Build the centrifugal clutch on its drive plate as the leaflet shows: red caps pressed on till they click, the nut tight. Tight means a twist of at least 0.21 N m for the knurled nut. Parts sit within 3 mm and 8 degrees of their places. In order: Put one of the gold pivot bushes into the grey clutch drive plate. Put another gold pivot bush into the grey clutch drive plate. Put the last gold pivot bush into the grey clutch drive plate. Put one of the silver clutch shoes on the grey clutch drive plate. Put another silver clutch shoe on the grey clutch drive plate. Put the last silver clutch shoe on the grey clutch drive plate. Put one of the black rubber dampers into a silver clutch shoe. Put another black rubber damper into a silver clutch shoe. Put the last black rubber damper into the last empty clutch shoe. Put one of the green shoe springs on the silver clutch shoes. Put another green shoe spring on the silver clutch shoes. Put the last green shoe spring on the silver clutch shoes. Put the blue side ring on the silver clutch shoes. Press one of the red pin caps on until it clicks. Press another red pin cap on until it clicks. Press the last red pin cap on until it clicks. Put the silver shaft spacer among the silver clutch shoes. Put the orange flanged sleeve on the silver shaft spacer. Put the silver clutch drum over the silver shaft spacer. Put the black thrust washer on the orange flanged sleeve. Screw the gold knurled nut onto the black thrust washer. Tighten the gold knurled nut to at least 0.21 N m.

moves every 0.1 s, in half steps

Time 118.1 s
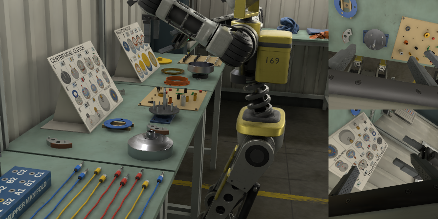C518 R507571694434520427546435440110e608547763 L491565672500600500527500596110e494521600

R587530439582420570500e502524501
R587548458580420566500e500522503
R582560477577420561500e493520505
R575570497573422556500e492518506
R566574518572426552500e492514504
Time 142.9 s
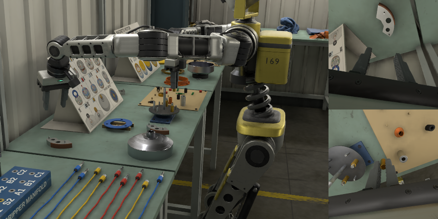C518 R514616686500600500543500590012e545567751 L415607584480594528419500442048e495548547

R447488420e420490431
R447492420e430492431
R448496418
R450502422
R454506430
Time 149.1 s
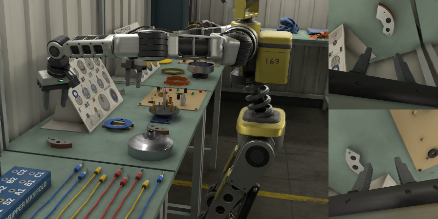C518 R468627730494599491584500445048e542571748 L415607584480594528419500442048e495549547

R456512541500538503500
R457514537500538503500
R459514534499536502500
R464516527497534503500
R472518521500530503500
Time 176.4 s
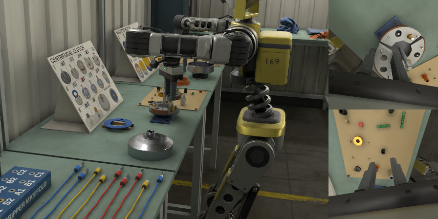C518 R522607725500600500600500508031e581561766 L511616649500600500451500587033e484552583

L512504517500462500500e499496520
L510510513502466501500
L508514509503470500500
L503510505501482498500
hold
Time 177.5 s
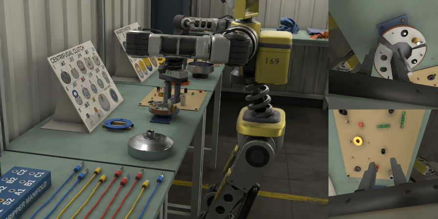C518 R522607725500600500600500508031e581561766 L513621652500600500429500570033e484554587

L499510502
L500508500
L500506500
L500506500
L500506500
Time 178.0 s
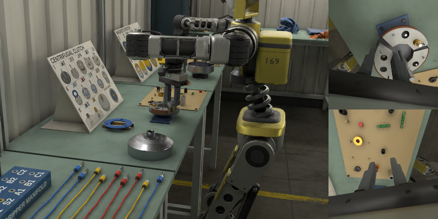C518 R522607725500600500600500508031e581561766 L513623652500600500429500570033e484556587

L500504500
L500502500
hold
hold
hold
L500504500
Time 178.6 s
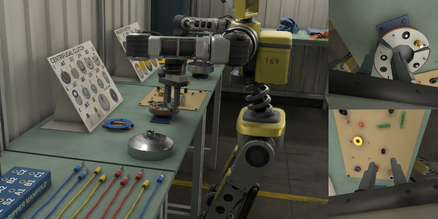C518 R522607725500600500600500508031e581561766 L513624652500600500429500570033e484556587

L500512500
L500518500
L500520500
L500516500
L500510500
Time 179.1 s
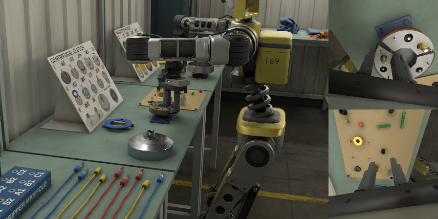C518 R522607725500600500600500508031e581561766 L513629652500600500429500570033e484559587

hold
hold
hold
R507504516 L502500501500498500510
R513510534 L502496501500498500508
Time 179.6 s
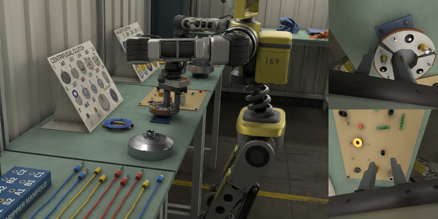C518 R523608727500600500600500508031e583560766 L513630652500600500428500570043e484560588

R519526552 L500478500
R521542562 L498458499
R523556566 L501442498
R522560565 L500432500
R521560559 L500428500
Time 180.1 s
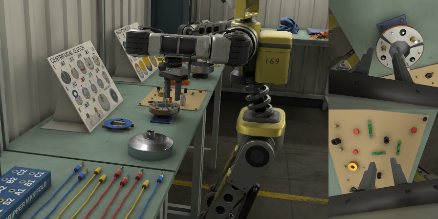C518 R529621744500600500600500508031e596559766 L513616652500600500428500570041e484553586

R518558551 L495432496500502500500
R515548536 L477448481500510500500
R508536522 L454464462500516500540
R501518508 L435478446500520500540
L427486437499520502540e512492419
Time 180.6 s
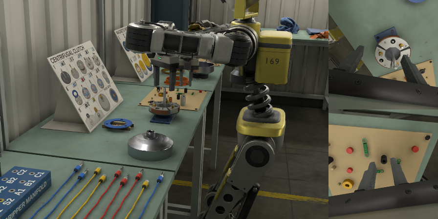C518 R531630750500600500600500508031e600559765 L503605643500600501437500578090e485548575

R500500500 L423492436499520502530
L421494435498518499500
L421496435498518499500
L421498435500518500500
L421500435499518502500
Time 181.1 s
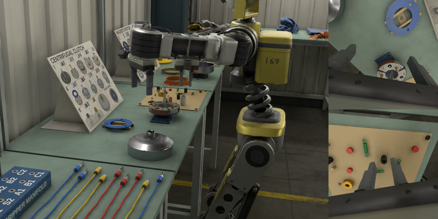C518 R531630750500600500600500508031e600559765 L482604626500600500451500587110e490549555

L421502435499518502500
L423504433500520500500
L424504435500520500500
L426506439499518502500
L431510445499518502500
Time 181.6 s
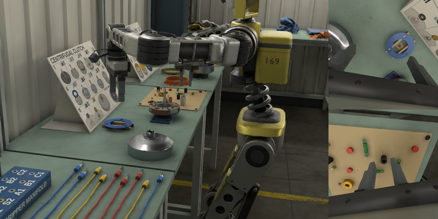C518 R531630750500600500600500508031e600559765 L462605609500600500467500594110e495551545

L449516458500516500500e507504488
L466518472500514500500e504498495
L483510486e500498500
Le499500502
L500500500
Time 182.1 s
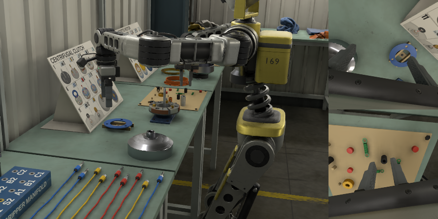C518 R531630750500600500600500508031e600559765 L455607603500600500475500597110e496552544

hold
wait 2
R501510498
R503520500
R503520500
R500514500
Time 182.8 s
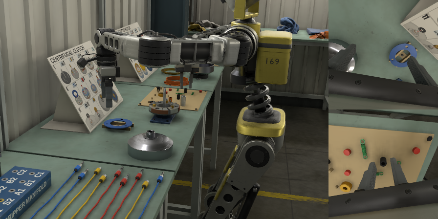C518 R532633750500600500600500508031e600560765 L455608603500600500475500597110e496552544

R500508500
hold
hold
R500500500500500500469
hold
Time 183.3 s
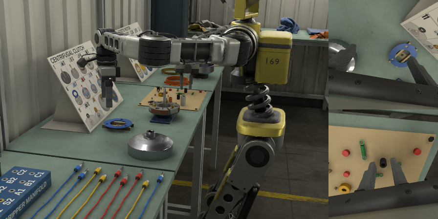C518 R532634750500600500600500508029e600560765 L455608603500600500474500597110e496552544

hold
hold
hold
hold
R500486500
R499474494
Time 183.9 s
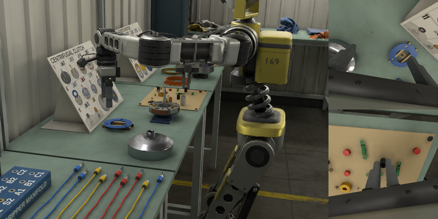C518 R532632750500600500600500508012e600560765 L455608603500600500475500597110e496552544

R494466466
R490466437
R485470412
R483476398
R482480394e426518501
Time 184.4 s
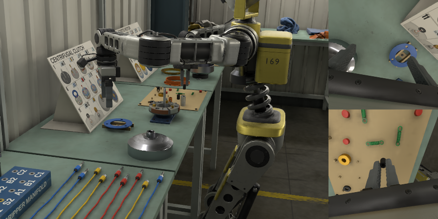C518 R528625730500600500600500508012e592562766 L455608603500600500474500597110e496552544

R483482395
R483484395
R483486392
R482486394
R482488394
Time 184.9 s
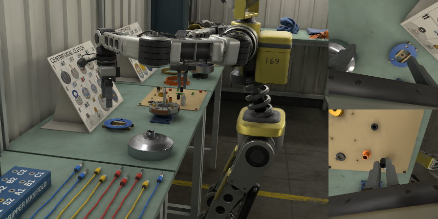C518 R524621702500600500600500508012e567569762 L455608603500600500475500597110e496552544

R483490392
R483490392
R482492394
R483494395e403508420
R485498396
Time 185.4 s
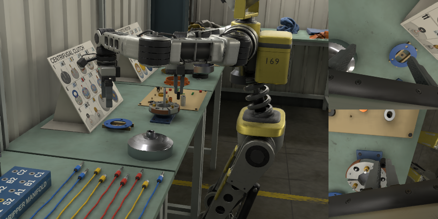C518 R519618673500600501600500508012e539574745 L455608603500600500475500597110e496552544

R484500404
R487508424
R492512450
R498510475
hold
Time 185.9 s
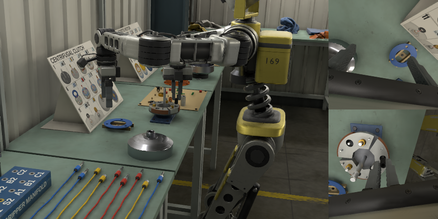C518 R517620658500600500600500508012e527576729 L455608603500600500475500597110e496552544

hold
hold
R499504502
R499506502
R500508500
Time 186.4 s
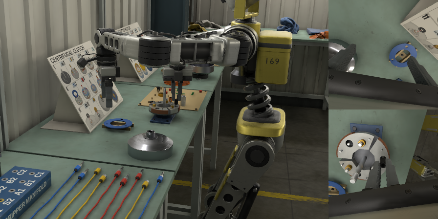C518 R517621659500600500600500508012e527576730 L455608603500600500475500597110e496552544

R500508500
R500508500
R500506500
R500506500
R500508500
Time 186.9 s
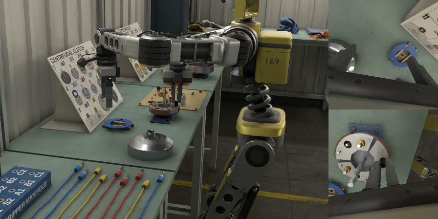C518 R517623659500600500600500508012e527577730 L455608603500600500474500597110e496552544

R500510500
R500510500
R500512500
R500514500
R500510500
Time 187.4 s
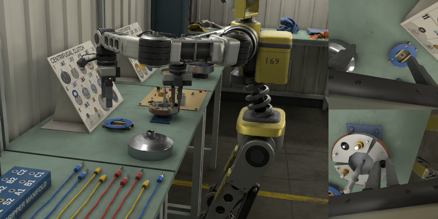C518 R517626659500600500600500508012e528579730 L455608603500600500474500597110e496552544

R500506500
hold
hold
hold
R500500500500500500510
R500500500500500500509
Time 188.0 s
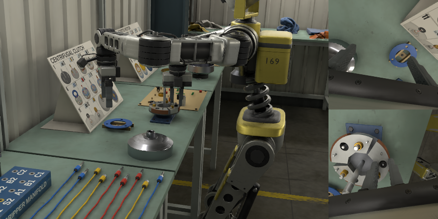C518 R517627659500600500600500508022e528579730 L455608603500600500475500597110e496552544

hold
hold
R500492500
R500482500
R500474516500508500500
R504476545500520500500
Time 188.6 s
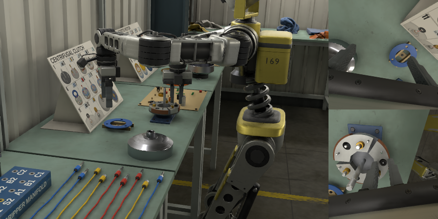C518 R517624660500600500600500506021e528577731 L455608603500600500474500597110e496552544

R506484575500528500510
R507492592500530500500
R506500599500530500500
R508506600501528498500
R508508600501526498500
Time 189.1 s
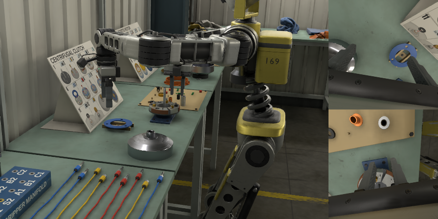C518 R519622683500600500598500480031e545575750 L455608603500600500475500597110e496552544

R508510600500526500500
R508512600500528500500
R508516600501528498500
R506518596502528501500
R506520590502528501500
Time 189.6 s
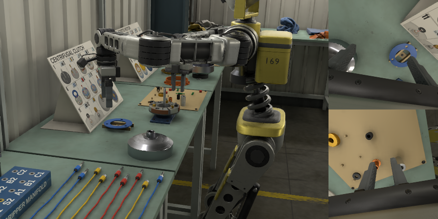C518 R521625710500600500590500456031e570570763 L455608603500600500475500597110e496552544

R506522575500526500500
R503524552500520500500
R503518528500512500500
R501510511501506498500
hold
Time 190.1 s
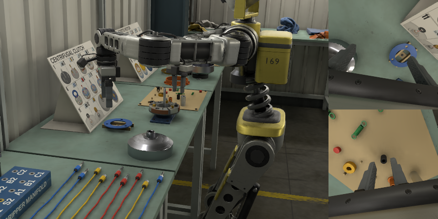C518 R522630722500600500582500442031e579569765 L455608603500600500474500597110e496552544

hold
hold
R501510498
R501520498
R501520498
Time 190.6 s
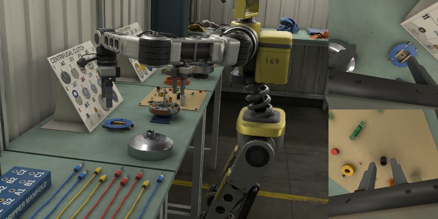C518 R522633722501600500582500442031e579570765 L455608603500600500474500597110e496552544

R500514500
hold
hold
R501500498500500500469
hold
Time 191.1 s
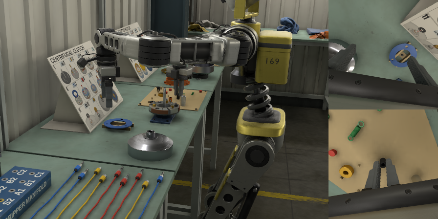C518 R522634722500600500582500442013e579570765 L455608603500600500475500597110e496552544

R500500500
hold
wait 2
R500486500
R498474496
R489464473500508500500
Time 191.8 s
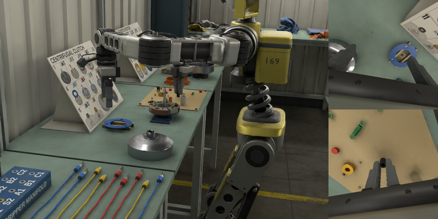C518 R521631721500600500581500441013e579569765 L456608603500600500475500597110e496552544

R476460444500514500500
R466462422500516500500e417506481
R462468411500516500500
R460474404500516500500
R460478402500516500500
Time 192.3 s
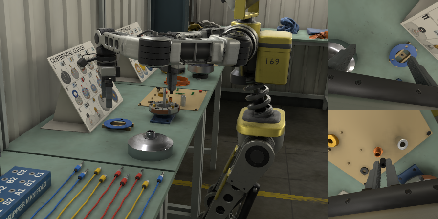C518 R512622699500600500572500430012e557572758 L455608603500600500474500597110e496552544

R460480402499516502500
R458482403499516502500
R460488407500518500500
R463496413500518500500
R471504432499514502500
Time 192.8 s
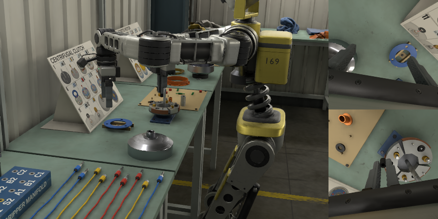C518 R502619674501600501560500420012e534575740 L455608603500600500474500597110e496552544

R483510455499510502500
R492510478
hold
hold
hold
R499504502
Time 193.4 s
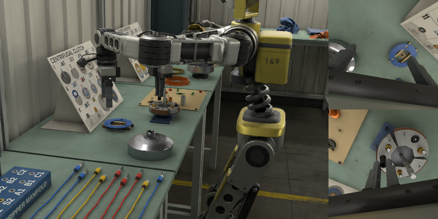C518 R500620670500600500557500418012e530576735 L455608603500600500475500597110e496552544

R499508502
R500508500500502500500
R500508500
R500508500
R500508500
